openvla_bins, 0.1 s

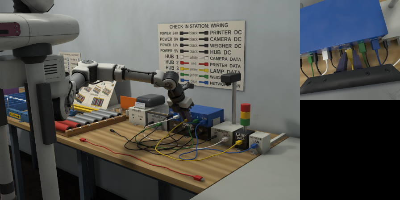R 169 86 1586, 37 75 54, 73 13 -67, 17. Base. Camera 523, -4 -98 -21

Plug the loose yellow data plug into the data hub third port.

130 128 129 128 128 128 0 128 128 128
